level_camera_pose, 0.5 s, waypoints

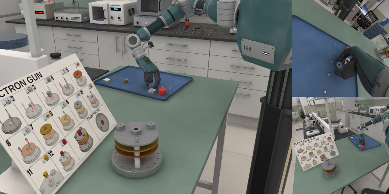R 22 501 1266, 0 100 0, 71 0 -71, 33, tips 15 23 125, 24 71 125, 6 70 125, -10 40 66, -22 39 60. Base. Camera 523, 0 41 91, 100 1 0
R506625566500600500571500429033t500500500i500500500m500500500r500500500l500500500 B500500500

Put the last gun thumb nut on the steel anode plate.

R506625566500600500571500429016t500510500i500492500m500492500
